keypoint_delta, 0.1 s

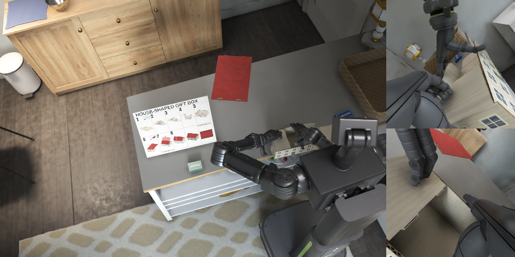R 380 1709 895, 1 100 -4, -23 5 97, 81, tips 13 -32 89, 22 125 75, 3 130 85, -15 122 81, -32 104 71. L 253 1692 880, 25 95 21, -83 32 -46, 59, tips 13 -5 105, 18 -76 106, 3 -76 104, -11 -74 102, -23 -75 91. Base. Camera 2518, -10 86 50, 99 12 0

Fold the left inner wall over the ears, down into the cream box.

R501501501499500501499500501t499501501i501497504m500503496r501500500l500500500 L496508495526493510491498502t500499500i500507500m502505503r500500500l500500500 B500500500
